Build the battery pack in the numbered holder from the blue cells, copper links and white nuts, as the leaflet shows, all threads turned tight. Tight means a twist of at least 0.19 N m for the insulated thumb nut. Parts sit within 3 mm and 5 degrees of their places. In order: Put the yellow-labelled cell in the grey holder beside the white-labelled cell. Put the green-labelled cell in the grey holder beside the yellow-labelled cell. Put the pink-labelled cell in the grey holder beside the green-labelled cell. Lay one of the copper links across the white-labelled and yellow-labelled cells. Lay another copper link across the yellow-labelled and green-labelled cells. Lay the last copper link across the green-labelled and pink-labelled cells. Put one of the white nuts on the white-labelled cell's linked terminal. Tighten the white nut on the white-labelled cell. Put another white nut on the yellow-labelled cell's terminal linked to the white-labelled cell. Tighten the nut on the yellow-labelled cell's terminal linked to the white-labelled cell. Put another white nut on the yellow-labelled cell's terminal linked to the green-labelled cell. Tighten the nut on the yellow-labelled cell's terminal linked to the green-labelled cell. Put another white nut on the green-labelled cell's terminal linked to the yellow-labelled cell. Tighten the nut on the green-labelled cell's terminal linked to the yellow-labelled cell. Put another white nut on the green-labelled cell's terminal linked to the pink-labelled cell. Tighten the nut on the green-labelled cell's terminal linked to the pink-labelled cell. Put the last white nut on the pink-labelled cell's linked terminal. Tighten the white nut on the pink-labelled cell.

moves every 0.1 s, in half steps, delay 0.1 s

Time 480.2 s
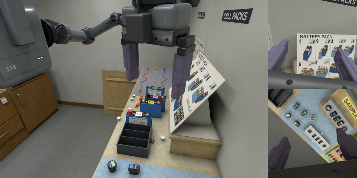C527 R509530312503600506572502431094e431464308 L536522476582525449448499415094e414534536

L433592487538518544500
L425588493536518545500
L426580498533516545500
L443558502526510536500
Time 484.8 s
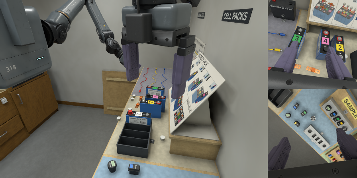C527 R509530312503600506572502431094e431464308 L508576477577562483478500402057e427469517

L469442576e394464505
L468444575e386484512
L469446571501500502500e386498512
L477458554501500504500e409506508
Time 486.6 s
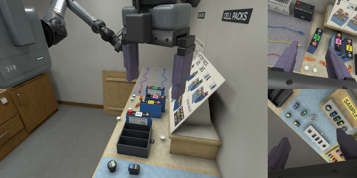C527 R509530312503600505572502431094e431464308 L499563502577562486489492401057e388473526

L515554478483486501500e513584541
L521556465484488503500e523592538
L524556450487490503500e533594532
L526556436487494503500e549592522
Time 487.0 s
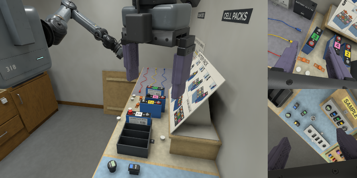C527 R509530312503600505572502431094e431464308 L502575498579560487499480402057e390491535

L529552421490498503500e557590516
L531544411494502505500e572584507
L529534402498506504500e581570499
L530524399501508502500e584558489
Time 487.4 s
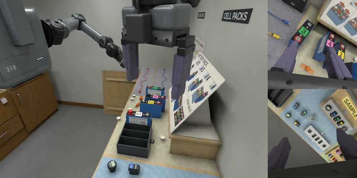C527 R509530312503600505572502431094e431464308 L509586481577561483501472404057e403511539

L528516401506510501500
L526508405509510498500
L524498412512512496500e586522467
L522492421516512495500e585502462
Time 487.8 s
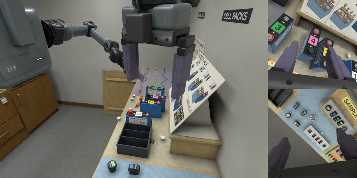C527 R509530312503600505572502431094e431464308 L516590457576562480493477403057e426523534

L523484430518512491500e579492465
L519484441517512492500e565490466
L515482452515510493500e554486465
L514480460514508492500e546484471
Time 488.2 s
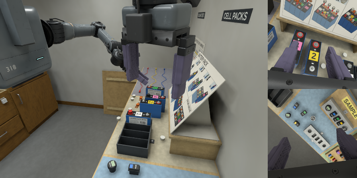C527 R509530312503600505572502431094e431464308 L520588444577561481485489402057e439521528

L510484471512506493500e536482474
L508488481509504493500
L506492488506502495500
hold
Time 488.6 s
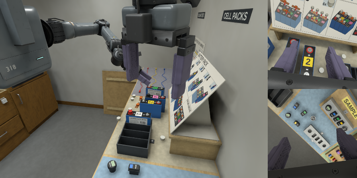C527 R509530312503600505572502431094e431464308 L523584438580558483480499402057e447518523

hold
hold
hold
L509516498
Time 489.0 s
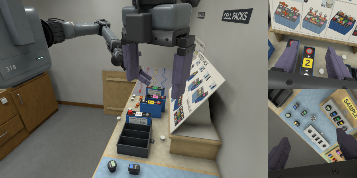C527 R509530312503600505572502431094e431464308 L523583437580557483479500402057e448518522

L516534495
L517556492
L515570493499500498500e521522481
L510576497e521522481
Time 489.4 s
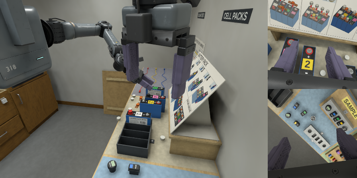C527 R509530312503600505572502431094e431464308 L526593436580558483479500402057e450521520

L507572499
L502558499
L499540498
L498518501
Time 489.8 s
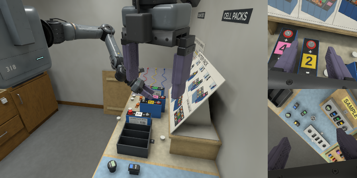C527 R509530312503600505572502431094e431464308 L527607435580557483479500402057e454526516

L500504500
L500500500
hold
L500502500
L500512500
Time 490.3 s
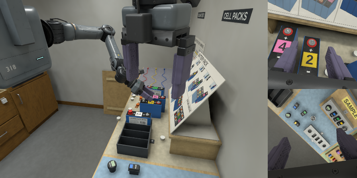C527 R509530312503600505572502431094e431464308 L528608436581557483479500402057e455527515

L499522498
L499526498
L501526502500498500500
L500524500
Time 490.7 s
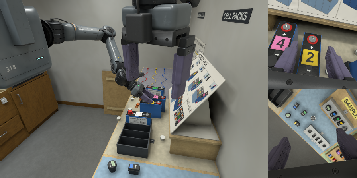C527 R509530312503600505572502431094e431464308 L527613435580557483479500402057e456529514

L502522499
L500514500
hold
L500500500
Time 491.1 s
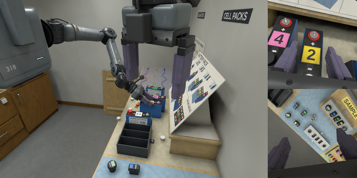C527 R509530312503600505572502431094e431464308 L527617435581557484480500402057e457531512

L500500500500500500476
hold
L500500500
hold
hold
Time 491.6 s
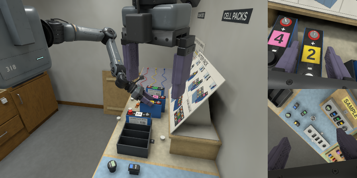C527 R509530312503600505572502431094e431464308 L527617435581557484480500402047e457531512

hold
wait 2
L499472498
L499440496e488470520
L503402488e486460521
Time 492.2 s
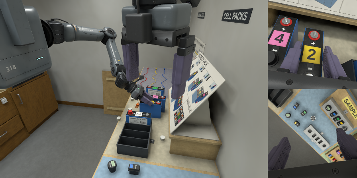C527 R509530312503600505572502431094e431464308 L527616435580558484480500402045e457530513

L500386477e488462517
Re501500502 L486382463498500497500e499464506
L480386452e514464486
L477396439
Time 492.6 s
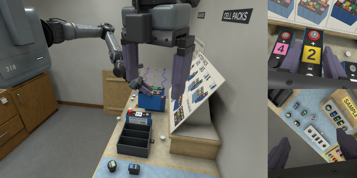C527 R509530312503600505572502431094e431464308 L524596431579559484480500402045e455523515

L471408428
L463418419
L461428413e571460384
Re499498498 L459446407e565436361
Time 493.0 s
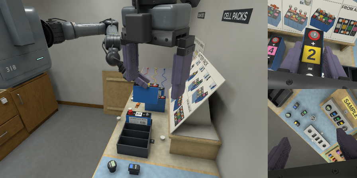C527 R509530312503600505572502431094e431464308 L517578417579559484480500402045e466516502

L458468406e551418344
L460510422e531428350
L469542435499502496500e515448362
L480570459e506474385
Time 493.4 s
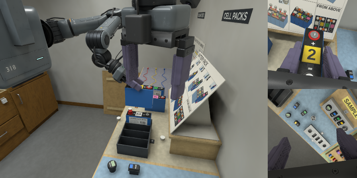C527 R509530312503600505572502431094e430464308 L508574398580558483480499402045e478502471

L488576479e502498416
L497566493e504522451
L499556498e506532475
L502546499
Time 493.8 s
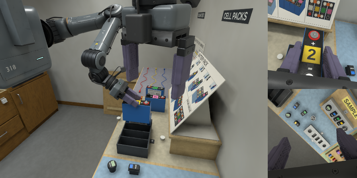C527 R509530312503600505572502431094e431464308 L505591392580557483479500402045e479502452

L500538500e507540502
L501518502
hold
hold
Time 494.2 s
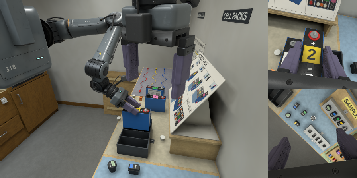C527 R509530312503600505572502431094e430464308 L505600392580558483479500402045e480509452

hold
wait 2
L503494500
hold
L503494500
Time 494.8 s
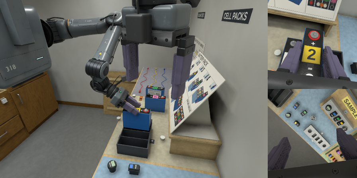C527 R509530312503600505572502431094e431464308 L505600392580558483479500402045e480509452

hold
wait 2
L500498500500498500500
L500502500
L500504500
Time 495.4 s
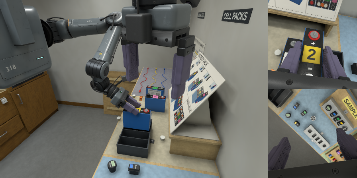C527 R509530312503600505572502431094e431464308 L505600392580558483480500402045e480509452

L501504502
L501506502
L500506500
L500506500
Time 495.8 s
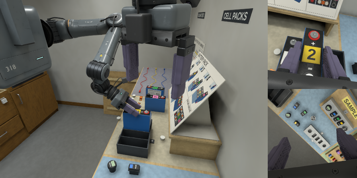C527 R509530312503600505572502431094e431464308 L506602392580558483480500402045e480511452

L498508501
L500506500
L500504500
L500504500
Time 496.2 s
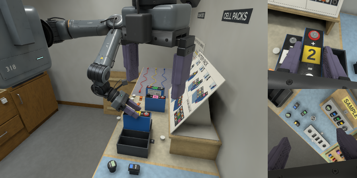C527 R509530312503600505572502431094e431464308 L506605392580558483480500402045e480512451

L498506501
L498506501
L500506500
L500506500
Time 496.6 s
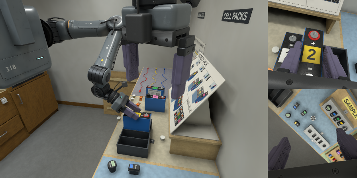C527 R509530312503600505572502431094e431464308 L505607392580558483480500402045e480514451

L500506500
L498506501
L500504500
L500506500e502512506
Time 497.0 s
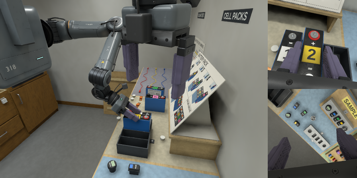C527 R509530312503600505572502431094e431464308 L505610392580558483480500402045e480515450

L501506502e501516514
L501506502e501516514
L501502502e500510510
Le501506507
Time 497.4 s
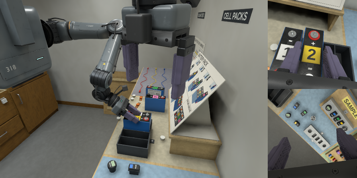C527 R509530312503600505572502431094e430464308 L506612392580558483480500402045e480518452

L500494500
hold
hold
L502500499500500500510
L502500499500500500508
